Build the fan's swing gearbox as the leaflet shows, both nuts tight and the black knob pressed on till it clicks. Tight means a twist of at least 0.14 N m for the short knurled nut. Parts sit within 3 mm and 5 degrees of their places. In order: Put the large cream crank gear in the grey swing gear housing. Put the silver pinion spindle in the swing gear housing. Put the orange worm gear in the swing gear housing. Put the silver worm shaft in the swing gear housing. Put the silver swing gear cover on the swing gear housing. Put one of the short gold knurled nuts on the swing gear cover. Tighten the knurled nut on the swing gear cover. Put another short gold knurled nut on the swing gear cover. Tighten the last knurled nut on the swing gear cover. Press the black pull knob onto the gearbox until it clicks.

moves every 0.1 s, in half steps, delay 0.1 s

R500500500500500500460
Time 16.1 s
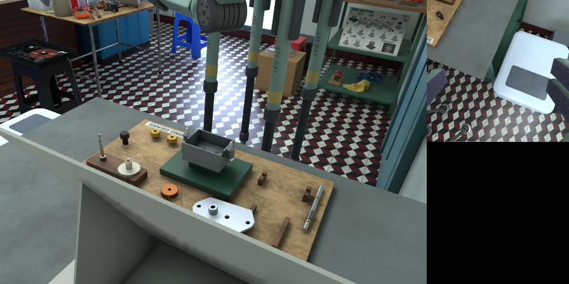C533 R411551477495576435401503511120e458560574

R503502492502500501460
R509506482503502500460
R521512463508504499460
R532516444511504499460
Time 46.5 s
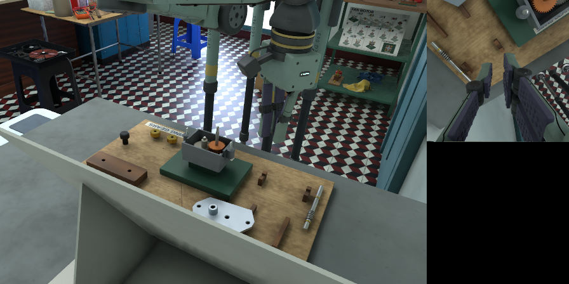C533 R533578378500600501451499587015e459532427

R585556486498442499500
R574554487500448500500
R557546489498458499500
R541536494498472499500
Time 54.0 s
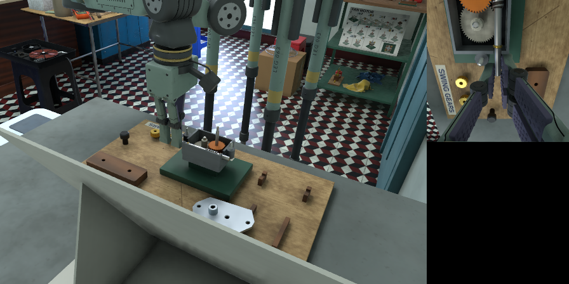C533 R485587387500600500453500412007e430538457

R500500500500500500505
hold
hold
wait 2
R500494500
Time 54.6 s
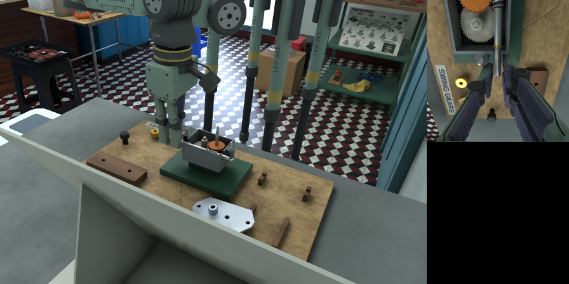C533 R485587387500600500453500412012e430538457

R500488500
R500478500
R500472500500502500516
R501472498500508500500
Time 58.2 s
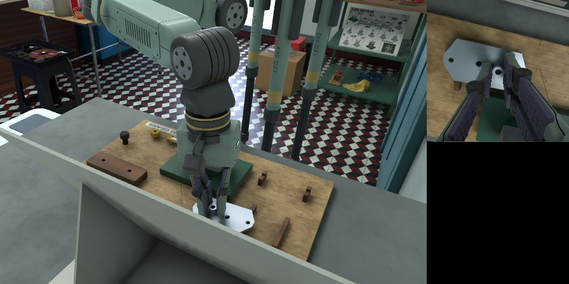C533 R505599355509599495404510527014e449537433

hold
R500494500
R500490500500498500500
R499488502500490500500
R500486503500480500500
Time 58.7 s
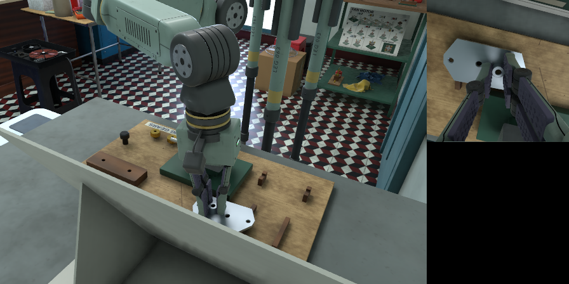C533 R505598355509599495404510526014e449537433

R501478506500462500500
R501470508500446503500
R501464511500432503500
R500462513500426503500
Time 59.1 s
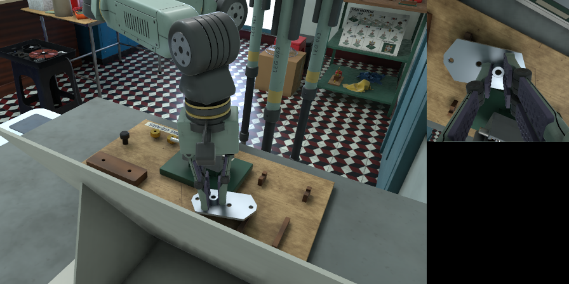C533 R505594356510599497400510500014e449536433

R500460513500424503500
R500458513500424503500
R501458511500422503500
R500460510500422503500
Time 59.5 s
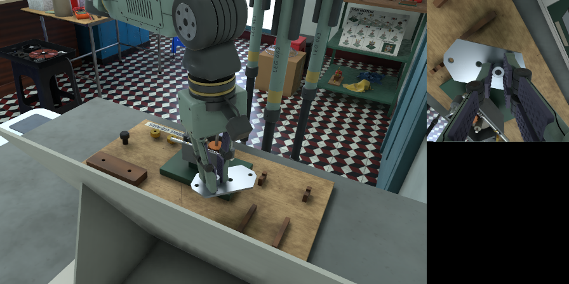C533 R505585358508600502415508448014e451534432

R501458511499420502500
R500460513498422503500
R500460513498424503500
R500462513499424502500
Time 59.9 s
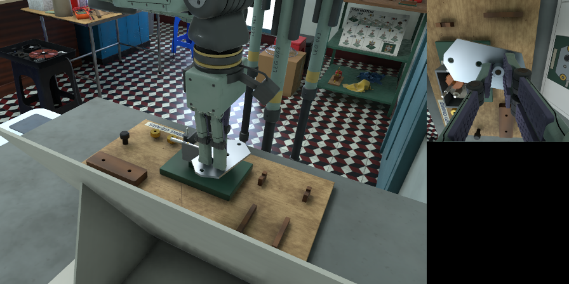C533 R505578361504600505451506413014e453532432

R499468517499422502500
R500474523497422500500e492482514
R501484531498422499500e485480522
R503492538498422499500
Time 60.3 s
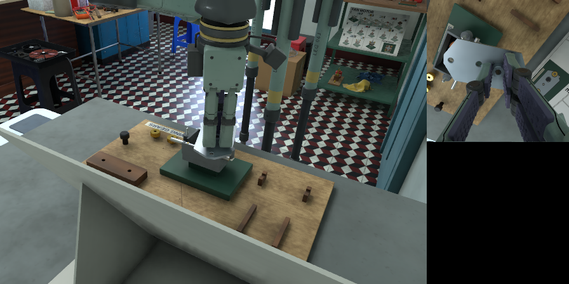C533 R505570365500600504513504401014e452529433

R501500541498422499500
R502500542498422499500
R501500541498424499500e476498524
R502500540498424499500e479488527
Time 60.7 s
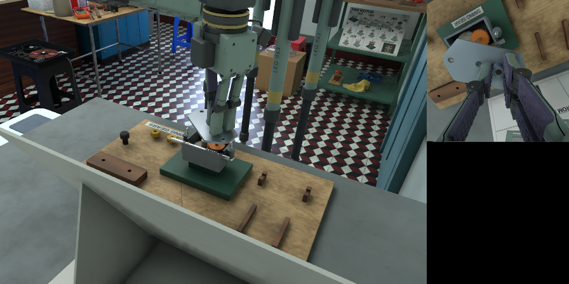C533 R505569373499600501565502424014e447529438

R502504537501432498500e481500521
R502510532501442498500
R502512520501462498500
R501510511500478500500
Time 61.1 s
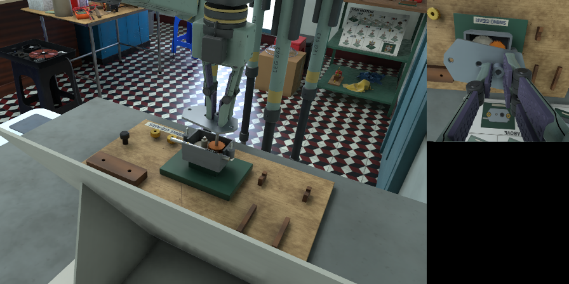C533 R505570380500600500592500460014e443530442

hold
R499502502500498500500
R500500500
hold
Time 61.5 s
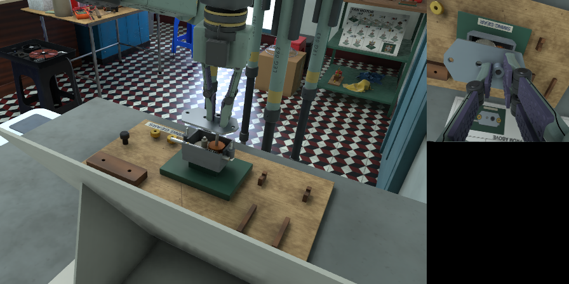C533 R505571383500600500597500474014e442531443

hold
R500504500
R500508500
R500510500
R500510500
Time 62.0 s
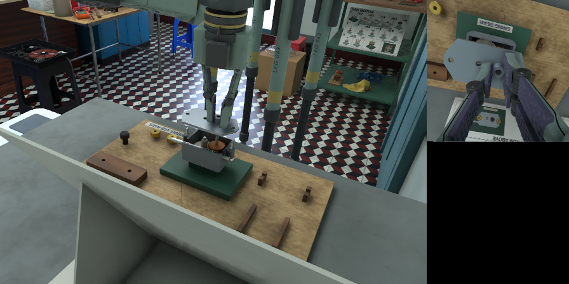C533 R506572383500600500597500474014e442532443

R500512500498500499500
R500512500
R500510500
R500510500
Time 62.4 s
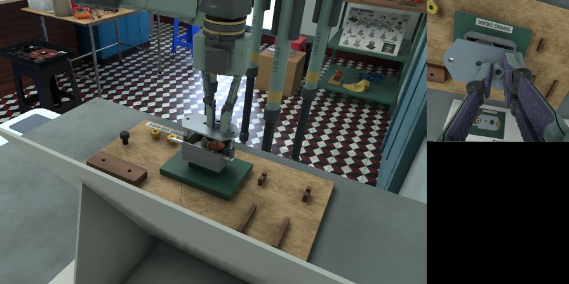C533 R506575382500600500597499474014e441533443

R500512500
R500512500
R500510500
R500510500
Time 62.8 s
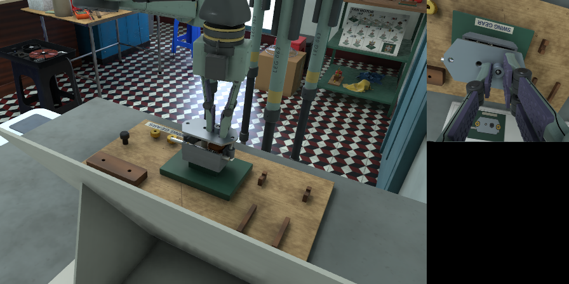C533 R506577382500600500597500474014e441534443

R500512500
R500512500
R500510500
R500510500
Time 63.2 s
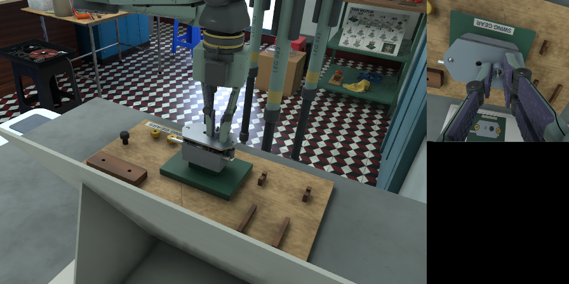C533 R506580382500600500597499474014e440535443

R500510500
R500510500
R500506500
hold
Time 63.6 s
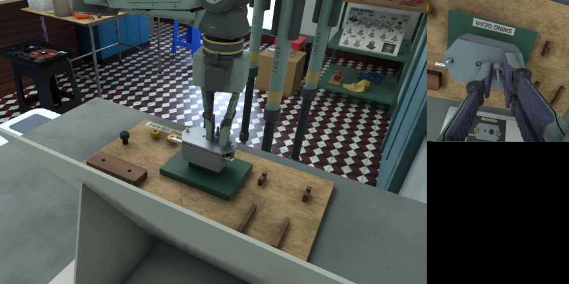C533 R506582382500600499597499474014e440536443

R500502500
hold
R500502500500500500510
R500502500500500500506
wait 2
